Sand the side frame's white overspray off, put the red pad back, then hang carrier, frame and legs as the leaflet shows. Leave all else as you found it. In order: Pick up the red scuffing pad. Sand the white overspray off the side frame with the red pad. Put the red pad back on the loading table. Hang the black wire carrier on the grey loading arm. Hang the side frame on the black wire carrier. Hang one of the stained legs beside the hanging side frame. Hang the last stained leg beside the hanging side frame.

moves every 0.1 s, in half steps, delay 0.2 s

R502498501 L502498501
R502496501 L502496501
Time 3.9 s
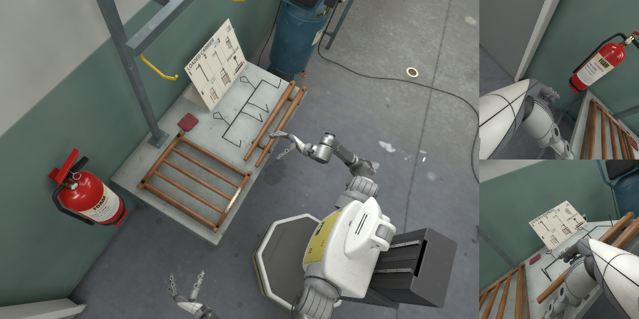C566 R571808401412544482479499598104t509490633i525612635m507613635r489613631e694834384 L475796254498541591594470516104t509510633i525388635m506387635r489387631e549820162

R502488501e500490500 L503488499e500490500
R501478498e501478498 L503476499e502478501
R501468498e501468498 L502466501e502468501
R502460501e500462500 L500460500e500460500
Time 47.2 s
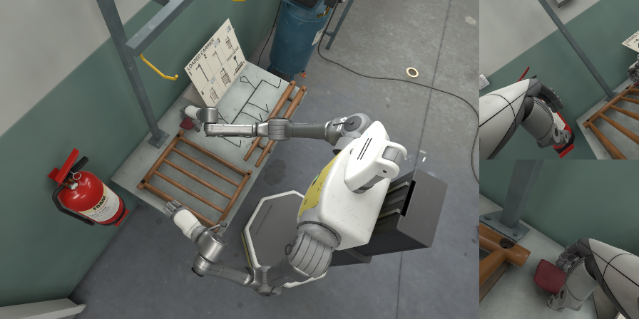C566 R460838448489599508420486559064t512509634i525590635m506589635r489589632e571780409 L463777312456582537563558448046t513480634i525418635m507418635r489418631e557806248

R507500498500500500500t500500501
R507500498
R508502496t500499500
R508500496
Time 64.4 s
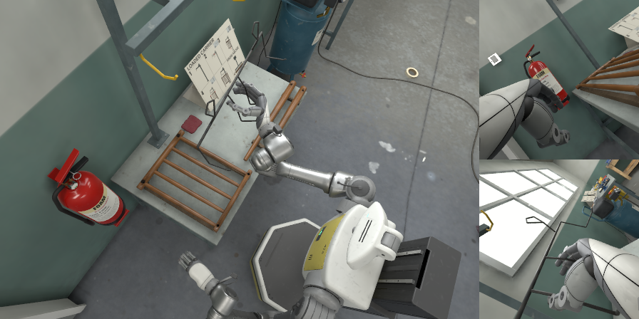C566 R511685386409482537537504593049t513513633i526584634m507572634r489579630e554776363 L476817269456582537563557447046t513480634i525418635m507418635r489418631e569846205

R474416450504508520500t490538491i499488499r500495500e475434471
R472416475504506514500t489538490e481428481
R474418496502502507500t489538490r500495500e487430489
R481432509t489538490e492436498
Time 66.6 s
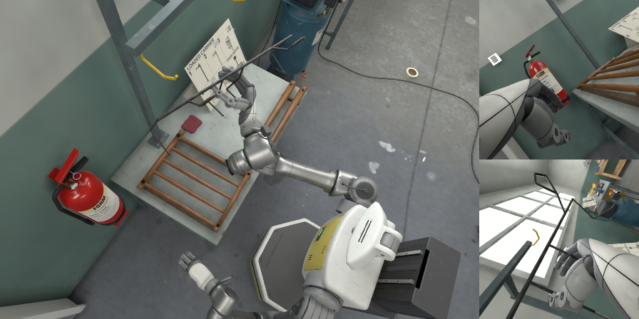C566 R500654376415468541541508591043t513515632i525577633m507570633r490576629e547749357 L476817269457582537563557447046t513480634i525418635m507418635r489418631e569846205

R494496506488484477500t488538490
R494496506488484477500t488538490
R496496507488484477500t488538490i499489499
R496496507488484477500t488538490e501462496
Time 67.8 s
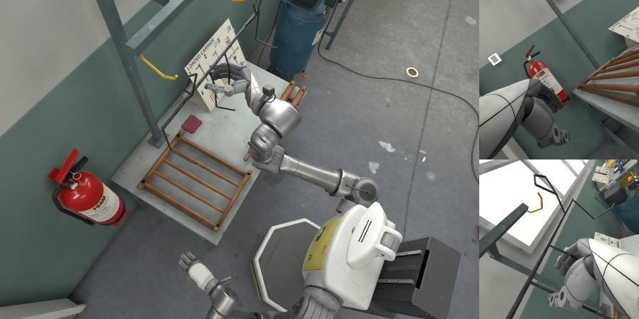C566 R494656378402512517518516597043t513515632i525577634m507570633r490576629e547732353 L476817269456582537563557447046t513480634i525418635m507418635r489418631e569846205

Rt488538491i499486498
Rt488538491
Rt488538491
R504496499t488538490i499487498
Rt488538490
Rt488538490
Rt488538490
Rt488538491
R493498508t488538491
R476500516501500503500t488538490
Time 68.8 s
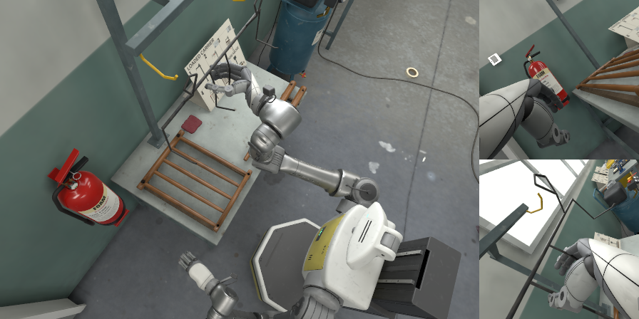C566 R494656378402511517519516597043t513515632i525577633m508571634r490577629e547732353 L476817269457582537563557447046t513480634i525418635m507418635r489418631e569846205

R468504521t488538490
R468508521t488538490r500495499
R476512518t488538491i499488499
R481518513499500497500t488538491
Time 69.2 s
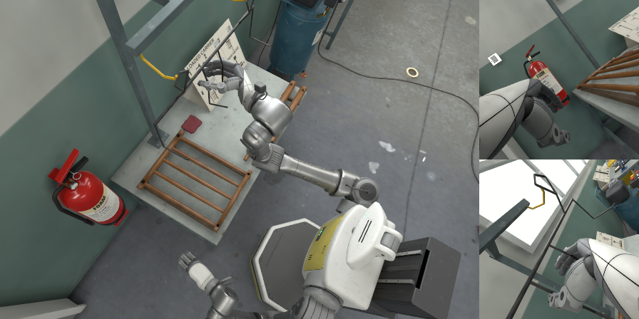C566 R488657382402511517518516597043t513515632i525577633m508571634r490576629e547733353 L476817269457582537563557447046t513480634i525418635m507418635r489418631e569846205

R484518512497500495500t488538490
R484516512497500495500t488538490
R486514510497500497500t488538491i499486498
R491516510497500497500t488538491
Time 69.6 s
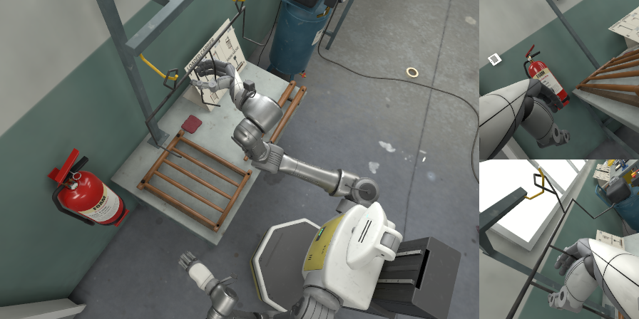C566 R483661385402513517519516597043t513515632i525578634m508571634r490576629e547735354 L476817269456582537563557447046t513480634i525418635m507418635r489418631e569846205

R496516505t488538491
R502518501499500497500t488538490i499487498
R504512499t488538490
Rt488538490
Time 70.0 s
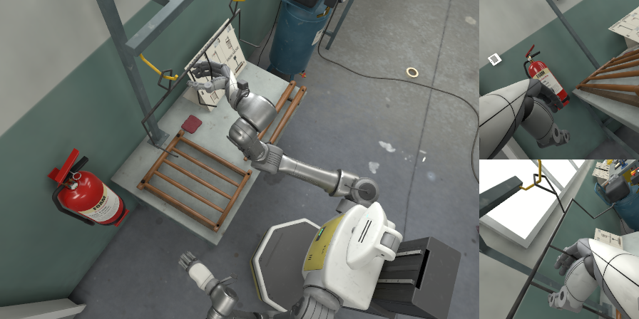C566 R481666386403515517519518597043t513515632i526577634m508571634r490576629e547738354 L476817269457582537563557447046t513480634i525418635m507418635r489418631e569846205

Rt488538490
Rt488538490
R504498501t494534493i499489499r499496500
Rt494515498i500495500r500498500
Rt500500499i500500499r501500500
Rt500500499i500500499m500501500r500501500
R504498499i500501500r500501500
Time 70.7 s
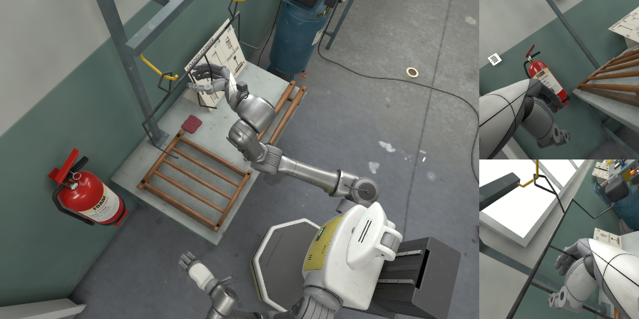C566 R481666386403516517519518596045t513513632i526578633m508571634r490576629e547739354 L476817269457582537563557447046t513480634i525418635m507418635r489418631e569846205

Rt500500501m500502500r500501500
Rt500499501i500502501m500503500r500502500
Rt499495501i500506501m500507501r500507500
Rt499493500i499512501m500515501r499514501
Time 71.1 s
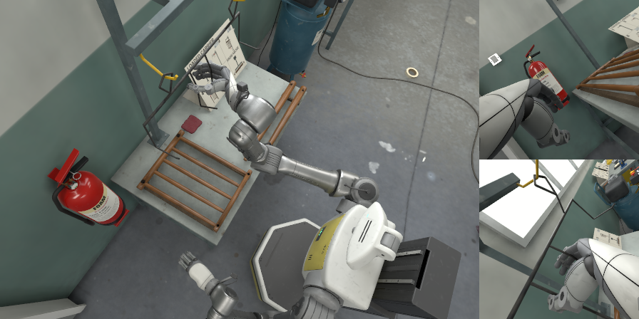C566 R481666386403516517519518596049t512511633i526580634m508573634r490578629e547739354 L476817269456582537563557447046t513480634i525418635m507418635r489418631e569846205

Rt498490500i499517501m499519501r499515502
Rt499491501i499515501m499518501r499513502
Rt499492501i500511501m499515501r499511501
Rt499492500i500508500m499512500r500511500
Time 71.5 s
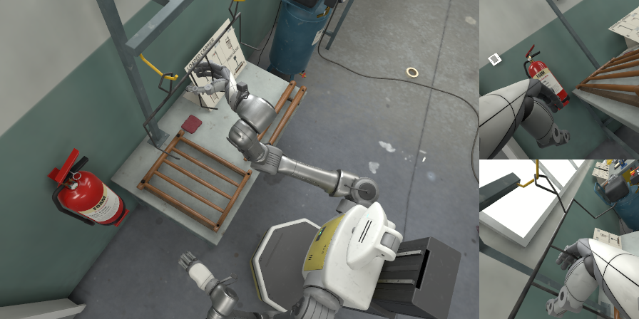C566 R481666386403516517519518597079t511501633i525598635m507593635r489595631e547738354 L476817269456582537563557447046t513480634i525418635m507418635r489418631e569846205

Rt499492500i500507500m500511500r500510500
Rt499495500r500507500
Rt500499500
Rt500502501
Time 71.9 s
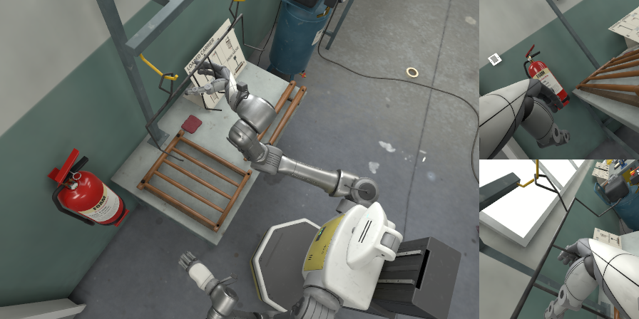C566 R481666386403516517519518596101t509491633i525608635m507608636r489608632e547738354 L476817269456582537563557447046t513480634i525418635m507418635r489418631e569846205

hold
Rt500502500
R504500501
hold
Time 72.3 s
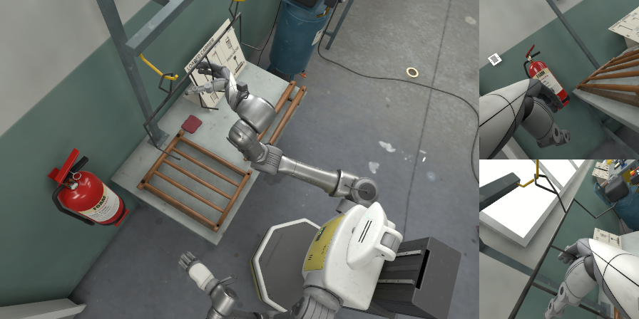C566 R481666386403516517519518596099t509493634i525608636m507609636r489609632e547738354 L476817269456582537563557447046t513480634i525418635m507418635r489418631e569846205

hold
hold
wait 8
R517494499501500503500
R537490495503500503500
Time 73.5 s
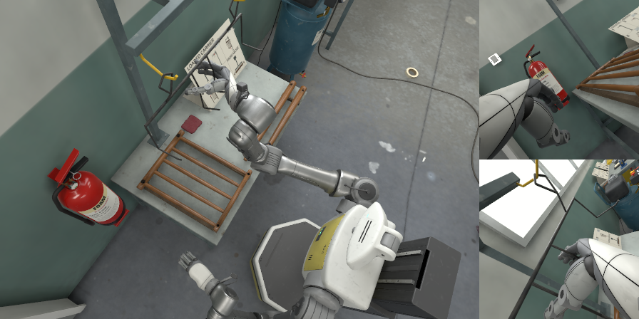C566 R481667386403516517519518596099t509494634i525608636m507609636r489609632e547739354 L476817269456582537563557447046t513480634i525418635m507418635r489418631e569846205

R557486493503500505500e503512511
R568486490504500508500e503514516
R578490485507500513500e502526513
R586496479511500518500e501538511 Le499500502
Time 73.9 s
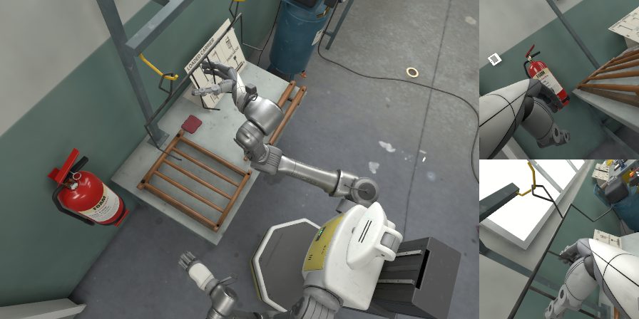C566 R490664385402512517519516597099t509494634i525608636m507609636r489609632e547741356 L476817269457582537563557447046t513480634i525418635m507418635r489418631e569846205

R589502476512500523500e501546509
R589504476513500525500e503546509
R574504479512500521500e504538508
R555504484508500515500e504528508
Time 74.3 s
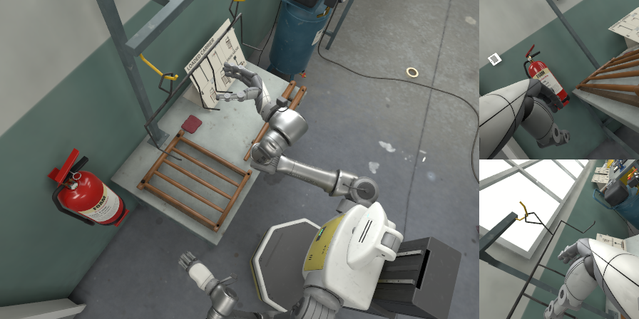C566 R508664380402497517517511598099t509494634i525608636m507609636r489609632e547750358 L476817269457582537563557447046t513480634i525418635m507418635r489418631e569846205

R533502489504500508500e503514505
R513500498e500508500
Re500502500
hold
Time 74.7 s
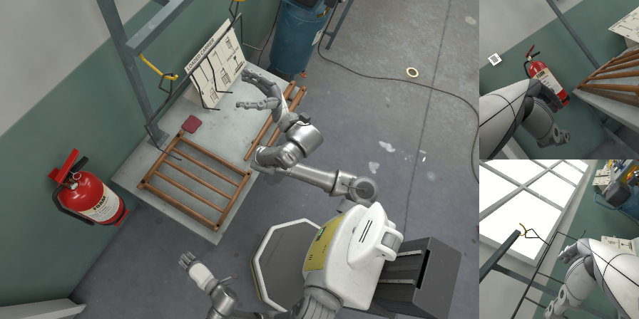C566 R517664377402487517516507598099t509493634i525608636m507609636r489609632e548753359 L476817269457582537563557447046t513480634i525418635m507418635r489418631e570846205

hold
L501496504501502503500
L500486521505508506500
L498468546511516512500
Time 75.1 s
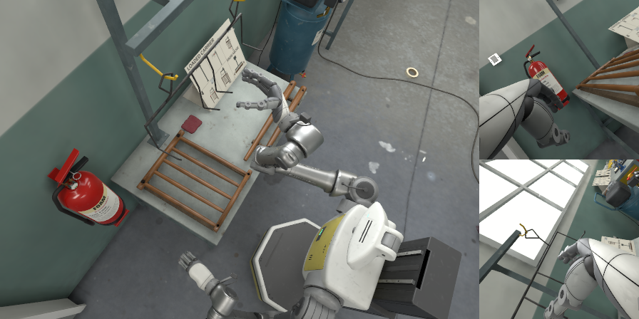C566 R517664377402487517516507598099t509493634i525608636m507609636r489609632e548753359 L476817269456582538562558447046t513480634i525418635m507418635r489418631e570846205

L496448572519522521500
L498426594527528527500e456498528
L498408606534532532500e444494533
L497392610542530534500e438490543
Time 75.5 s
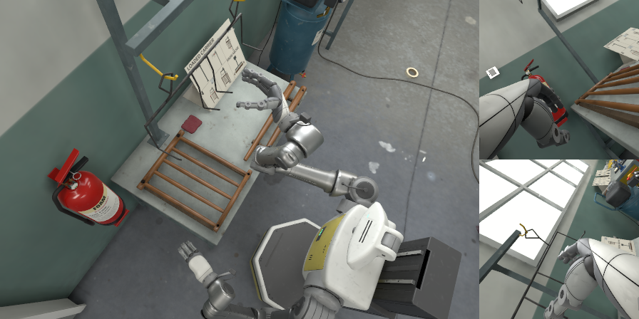C566 R517664377402487517516507598099t509493634i525608636m507609636r489609632e548753359 L475806284453569555544572447046t513480634i525418635m507418635r489418631e563845209

L491380608551526533500e435484553
L480378603554518528500e430480558
L463386597555506519500e426474563
L445406594548496507500e427468567
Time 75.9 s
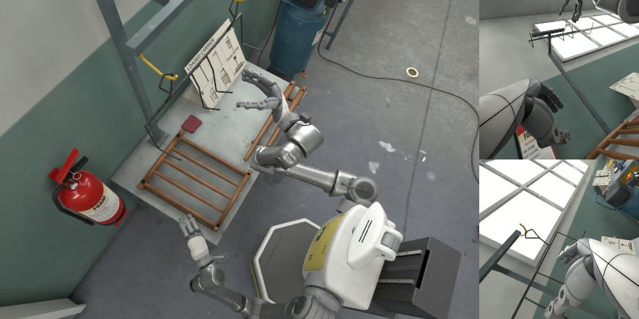C566 R517664377402487517516507598099t509493634i525608636m507609636r489609632e548753359 L473780308454534582517594470046t513480634i525418635m507418635r489418631e548842220

L426436594538486493500e427462571
L413470598523478480500e433456573
L404510604505474472500e439452575
L408544605489470467500e442450570
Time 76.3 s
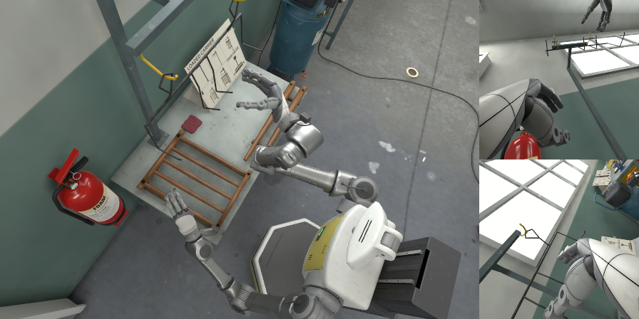C566 R517664377402487517516507598099t509493634i525608636m507609636r489609632e548753359 L456765329448513584522598498046t513480634i525418635m506418635r489418631e532833234

L404590612468466461500e441444567
L426604596457470463500e450444560
L448606572451476468500e458448548
L463602551448480471500e462450542
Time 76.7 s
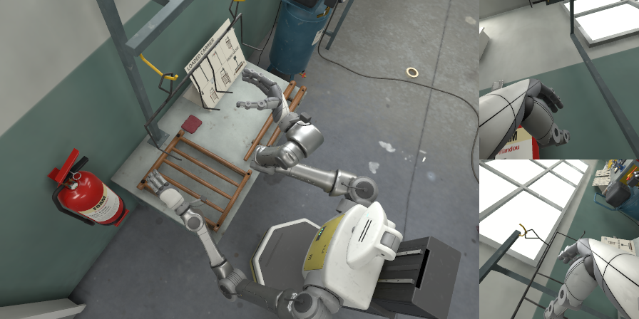C566 R517664377402487517516507598099t509493634i525608636m507609636r489609632e548752359 L437781350439540568545588489046t513480634i525418635m506418635r489418631e520822247

L475590534449482476500
L486576519456486480500
L493554508467492485500
L497532503478496491500
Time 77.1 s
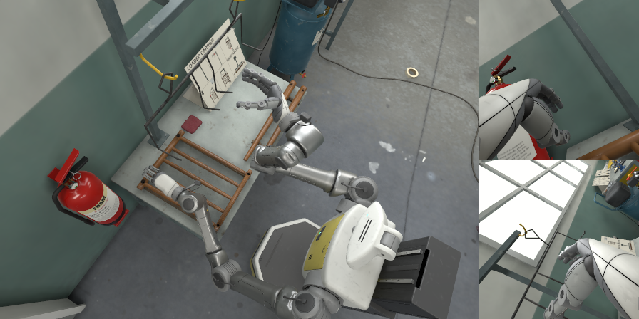C566 R517664377402487517516507598099t509493634i525608636m507609636r489609632e548752359 L431803358442570541563571468046t513480634i525418635m506418635r489418631e514814255

L498514499489498494500
Le493492502
hold
hold
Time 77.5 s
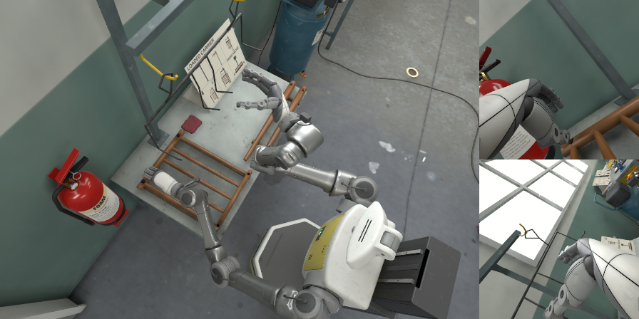C566 R517664377402487517516507598099t509493634i525608636m507609636r489609632e548752359 L430808358445577532567564462046t513480634i525418635m506418635r489418631e513811257

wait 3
L503496497
hold
hold
R502502501502500501500t500501500
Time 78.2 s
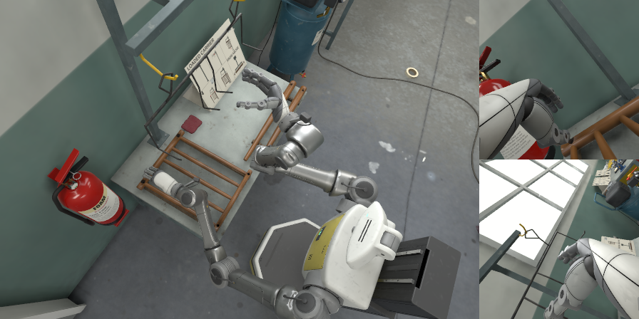C566 R517664377402487517516507598099t509493634i525608636m507609636r489609632e548752359 L430808358445577532567564462046t513480634i525418635m506418635r489418631e513811256

R493520508506498495500t501504500i500497500m500497500r500497500
R484540518509494490500t501507500i500493500m500493500r500493500
R474564530513490485500t502510500i500491500m500490500r500490500
R466580535519488481500t502510500i500490500m500490500r500490500e531588541
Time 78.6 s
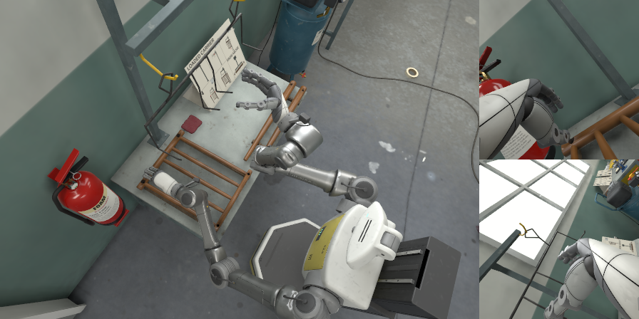C566 R517666377402488516515505599096t510495634i525607636m507608636r489609632e548755359 L430808357445577532567564462046t513480634i525418635m506418635r489418631e513811256

R463588537521488479500t502510500i500490500m500490500r500490500e550590568
R462592534522488477500t502510501i500489500m500490500r500490500e558590569
R461594532524486478500t502511501i500489500m500489500r500489500e559588552
R460594527526486479500t501504500i500495500m500493500r500494500e555588532
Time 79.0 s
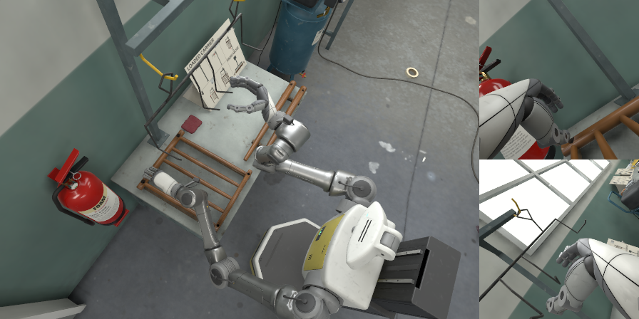C566 R508685385400502506506489599068t512509634i525593636m507594636r489594631e558776372 L430808358445577532567564462046t513480634i525418635m506418635r489418631e513811256

R460594527528488477500t500510498i499495499m500497499r500495500e551584518
R459594525528488477500t500498500i500498500m500499500r500499500e553572519
R457594522527488479500t500500501i500497500m500496500r500496500e559566525
R458596520527490479500t500501500i500499500m500499500e561558525
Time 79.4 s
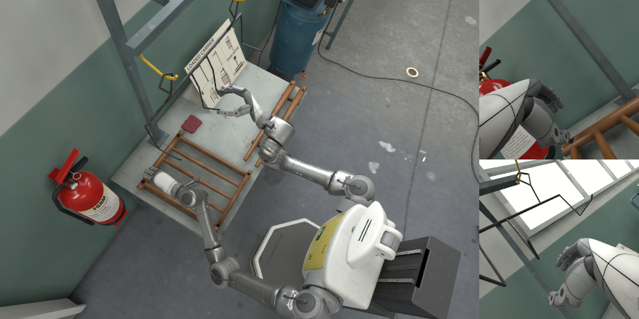C566 R500704391401516500495472596051t513518634i525585635m507585635r489586632e566789376 L430808358445577532567564462046t513480634i525418635m506418635r489418631e513811256

R459594518529490480500t502521496i499489498m500495499r500498500e557548524
R458594514530490478500t500501500i500499500m500499500e555542524
R457596512530492478500t499496501e550534522
R457596512530492478500i501505501e545526518
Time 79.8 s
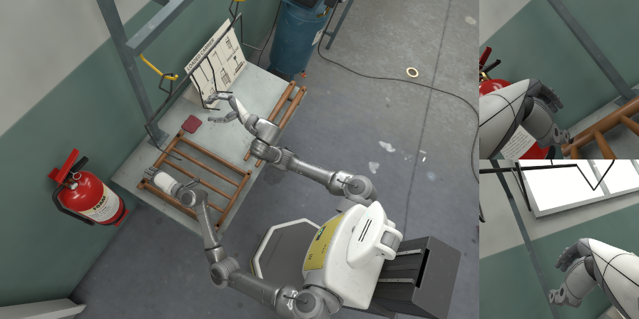C566 R489729396406534497480452585035t515528633i524577634m507581635r489582632e582804383 L431808358445577532567564462046t513480634i525418635m506418635r489418631e513811256

R457596510530492478500e539520516
R458594508528492477500e531514514
R456594507528494477500e524510512
R456596507526494477500e517506507
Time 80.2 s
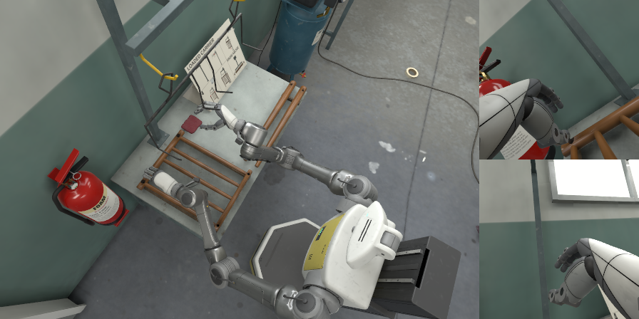C566 R480751398414550502466439571045t514520634i525581635m507582635r489582632e590808387 L431808358445577532567564462046t513480634i525418635m506418635r489418631e513811256

R456596505526496477500e509502505
R456594505524496476500
R456594507522496476500
R455594509522498477500
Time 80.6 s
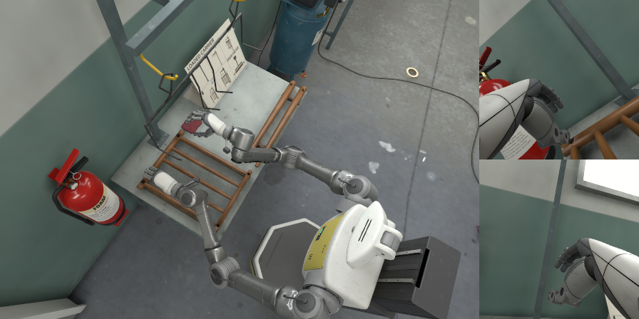C566 R471771400422562509453433558046t513520634i525581635m507582635r489582632e593809388 L431808358445577532567564462046t513480634i525418635m506418635r489418631e513811256

R455596509520498477500
R457594510518498476500e474488490
R458592512516500476500e468484488
R460586513514502477500e462484480
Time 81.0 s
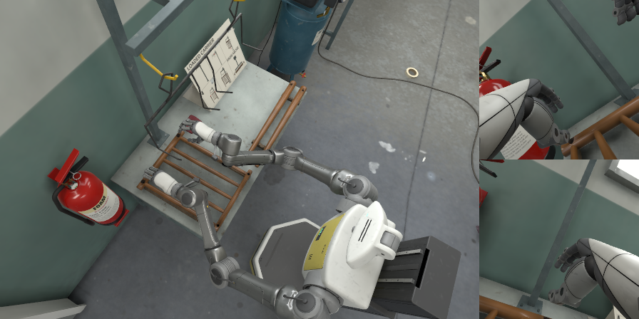C566 R461796403436574519438435545046t513520634i525581635m507582635r489582632e589808386 L430808358445577532567564462046t513480634i525418635m506418635r489418631e513811256

R467566511510502482500
R477544507506500487500
R489520501
R498504499
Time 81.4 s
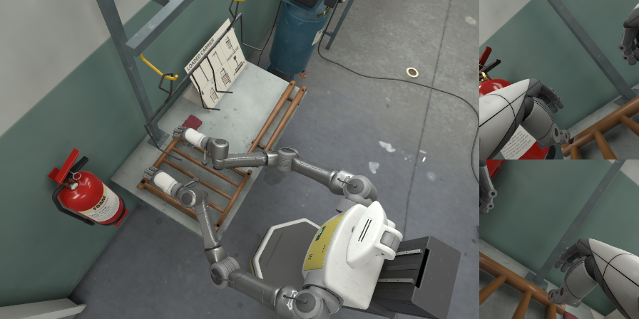C566 R453813407448581527429442540046t513520634i525581635m507582635r489582632e583806382 L430808358445577532567564462046t513480634i525418635m506418635r489418631e513811256

hold
hold
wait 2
R501496498
R499496497
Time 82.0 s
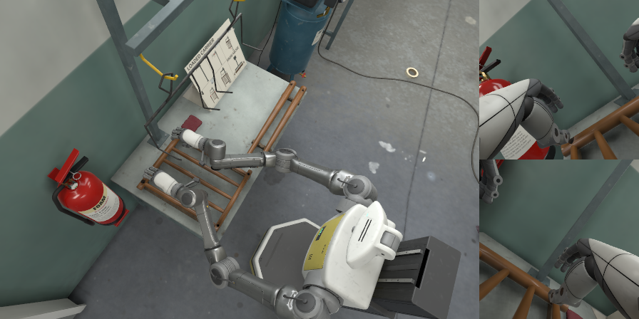C566 R452815407450582527428443539046t513520634i525581635m507582635r489582632e583805382 L430808358445577532567564462046t513480634i525418635m506418635r489418631e513811256

R499496497
hold
hold
R492508504497500495500 L491514508495500494500
R484522510495500490500 L480534517492500487500
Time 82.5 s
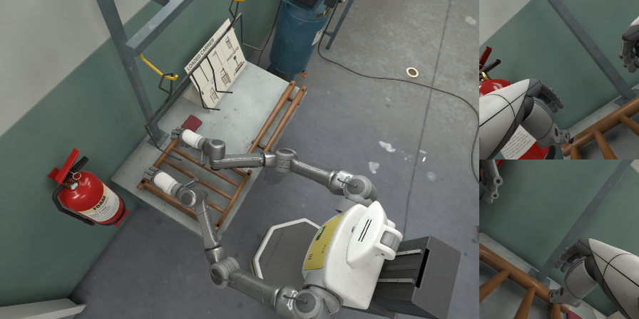C566 R452815407450582527428443539046t513520634i525581635m507582635r489582632e582805382 L430808358445577532567564462046t513480634i525418635m506418635r489418631e513811256

R475536513492500485500 L469550526489498482500
R470544516491500482500 L465560533486498479500
R472544516492500485500 L465564533486498479500
R479542514495500490500 L468562530490498480500
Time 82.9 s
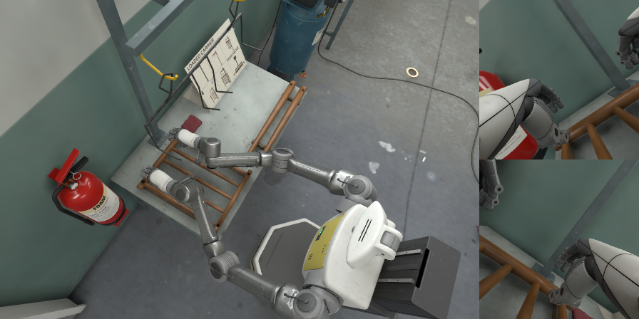C566 R447823409458588522423453542046t513520634i525581635m507582635r489582632e575799379 L424819363455586525574552458046t513480634i525418635m506418635r489418631e511804265

R486538510 L475552519
R490530505 L482540511499500497500
R493524502500500500500 L488532505
R496518501 L496524501500500500500
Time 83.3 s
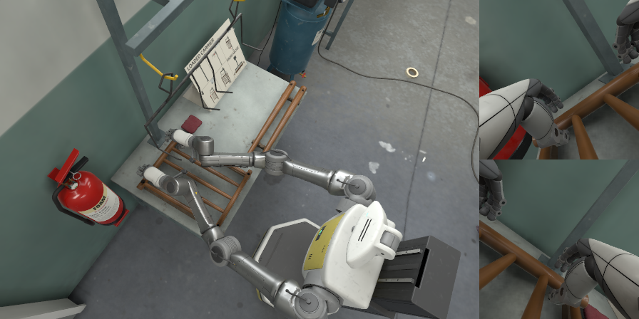C566 R443832412463591520420458543046t513520634i525581635m507582635r489582632e569796374 L418832368463591520579542456046t513480634i525418635m506418635r489418631e513795278

L501512498
hold
hold
hold
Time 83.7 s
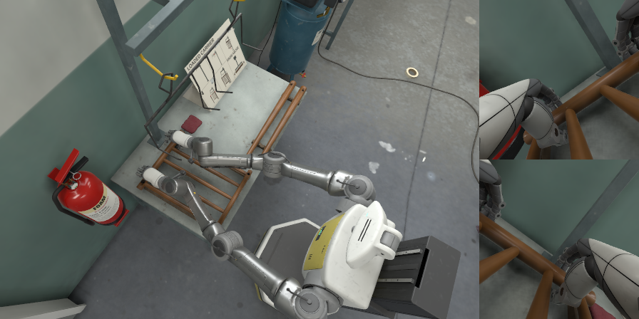C566 R442835412463591520420458543046t513520634i525581635m507582635r489582632e567795372 L417835368463591520579542456046t513480634i525418635m506418635r489418631e514793281

hold
hold
R503498497
L506496495
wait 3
Rt501505500i500496500m500497500r500496500 L503496497t501495500i500503500m500503500r500504500
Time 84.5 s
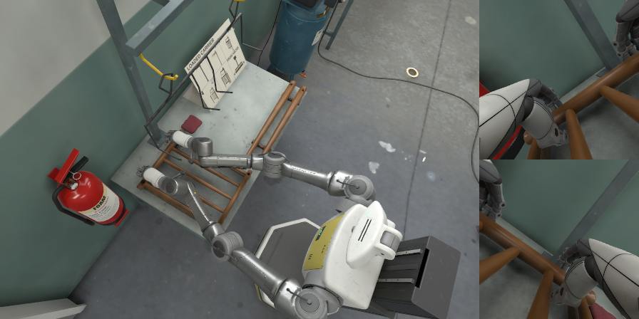C566 R442835412463591520420458543046t513520634i525581635m507582635r489582632e567795372 L418835368463591520579542456046t513480634i525418635m506418635r489418631e514794280

R503494499t501509500i500493500m500493500r500493500 L503494497t501491500i500506500m500506500r500507500
Rt502511500i500490500m500490500r500490500 Lt502489500i500509500m500509500r500510500
Rt502511500i500490500m500489500r500489500 Lt502489500i500510500m500510500r500510500
Rt501504500i500492500m500489500 Lt501491500i500511500m500511500r500510500
Rt500499500i500494500m500495500r500494500 Lt500502500i500504500m500501500r500500499
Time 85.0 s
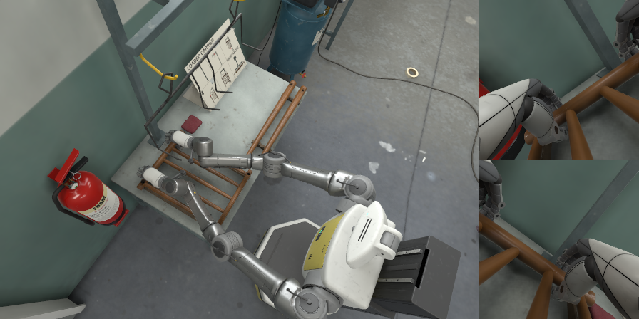C566 R442835412463591520420458543027t515529635i525573636m507573635r489573632e567795372 L418835368463591520579542456028t515470634i525426635m506426635r489426631e514794280

Rt501510497i499496498m500499499r500497499 Lt501492497i500502499m500500499r500503499
R505492497t503529490i498488495m499496497r500496498 L503492497t503474490i499509496m500504497r500504499
R505476497t506543480i497481491m499491495r500494498 L503474497502500501500t505459481i498519492m500510495r500505499
R504454499501500503500t505539480i497478491m499489495r500493497 L505452497501500503500t504464482i497520492m499510496r500507498
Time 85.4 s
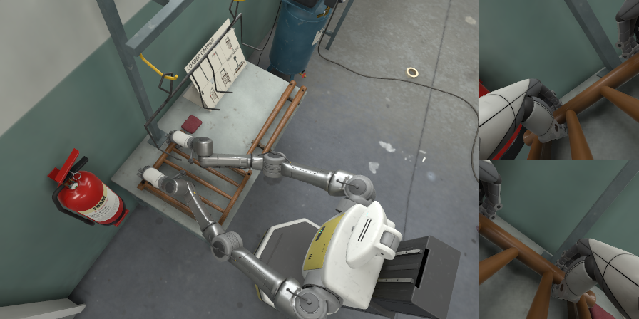C566 R442835412463591520420458543020t515531634i525567635m507568635r489569632e567795372 L417835368463591520579542456021t516468634i525431635m507430635r489429631e514794280

R505434497503500505500t500521489i498480491r500496499 L506436495503500505500t500480490i498518493m499508498
R506424495503500505500t499516492i498479491m500496499r500497500e507486525 L508424496503500505500t499485493i498520491r500504499
R508412494503500505500t499516492i499478490m500497500r500499500e507482530 L510412495503500505500t499484492i497521490m500504499e479492479
R513400493504500508500t501519490i500483493r500499500e510484528 L514402494504500508500t498485494i494517493m500504500
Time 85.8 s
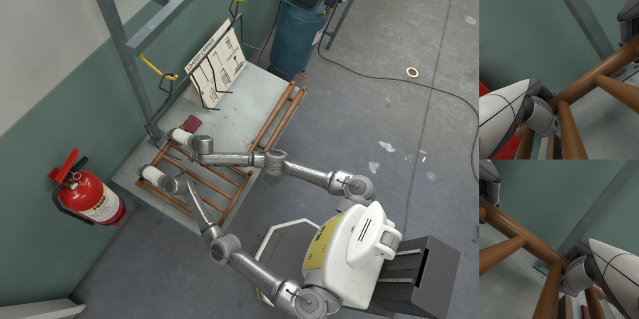C566 R442827412461590521421456543000t520553627i523562633m506557630r489562629e569795375 L418827368461590521578544456000t520446627i524438633m506441631r489436630e512795277

R516394490504500508500t497483506i503504502m501508504r500504502e511482526 L518394491504500508500t497491497i492508498m500502501r500500501
R518392489504500508500t496480507m501508504e507478525 L518390489504500508500t496498501i493506499m500500502r500499501
R516412490504500508500t496478507e504480520 L516410490504500508500t496505503i496507498m501498502r500498501
R510456495t499493502i502501501m500502501 L509452492t498502502i498505499m501497502
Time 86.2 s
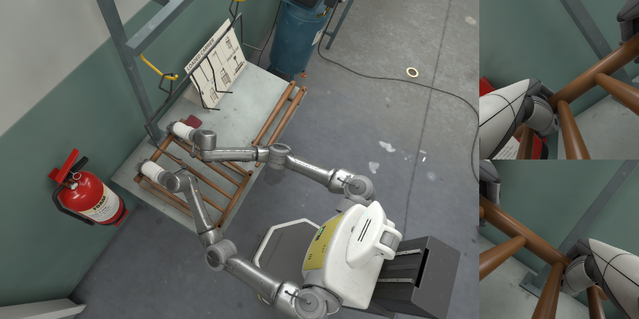C566 R445804411456587523424450542000t518547631i523562634m506560633r489563631e573791384 L420804367456587523576550458000t520446628i526440634m506444632r489438630e507793270

Rt500502500 L501486496t498503502i499503500
Rt501505499 L500496500t499503501i500501500m500498501r500499501
R503496499 Lt499502501m500498501
Lt499502501i500499500
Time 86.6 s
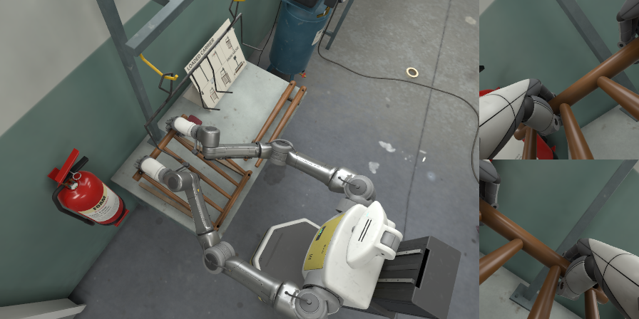C566 R446796410454585525425448541013t516535635i525564636m506564635r489564631e574790385 L421796366454585524575552459000t518453632i524440635m507441634r489436630e506793270

Li500499500
Lt501500500
R503490497 L503488497
R509472497501500503500 L508470494501500503500t500499500
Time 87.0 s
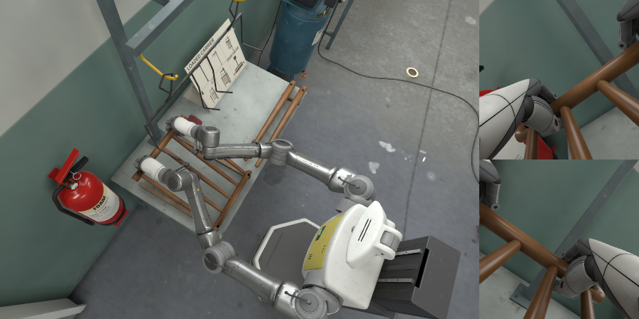C566 R446796410454585525425448541011t516537634i525564636m506564635r489564631e574790385 L422796366454585524575552459004t517458634i524438635m507440635r489436631e506792270

R517448493503502505500 L516446490505500506500
R525426487506502508500 L526424485506500508500t501498499m500499500
R533412481506500508500 L535412482506500508500
R541408477505500510500 L541408477505500510500t501496499
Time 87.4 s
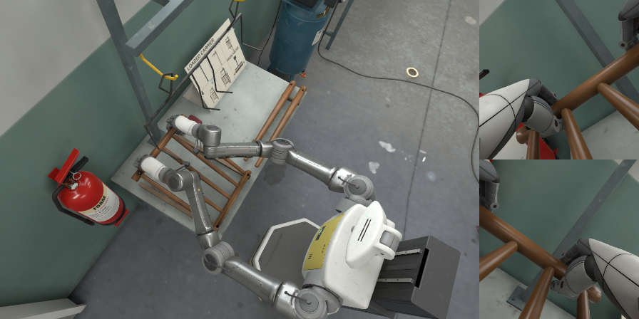C566 R448788409452584526427445541011t516536634i525564636m506564635r489564631e575789388 L424788365452583526573555460008t516462635i525437635m507440635r489436631e505792268

R544408474507500511500e516488524 L544408474505500510500e489492482
R548412473507500511500 L549410471507500511500
R553412471507500513500t500502500 L553412471507500511500
R558418468507500513500t501503500 L558418468505500512500
